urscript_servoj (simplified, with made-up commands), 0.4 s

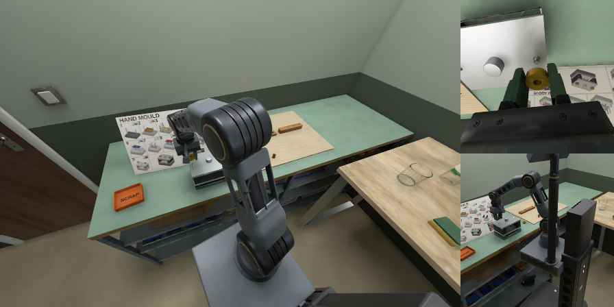R joints -10 19 104 0 57 -165, 488 73 177, -1 0 -100, 10 99 0, 31. Torso joints 529. Base. Head -28 48. Camera 10 129 696, 59 -31 -74, -47 -88 0
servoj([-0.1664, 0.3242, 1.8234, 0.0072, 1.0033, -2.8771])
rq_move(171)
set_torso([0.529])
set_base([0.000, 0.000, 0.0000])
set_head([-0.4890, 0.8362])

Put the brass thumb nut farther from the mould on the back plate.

servoj([-0.1657, 0.3546, 1.8496, 0.0071, 0.9470, -2.8756])
rq_move(203)
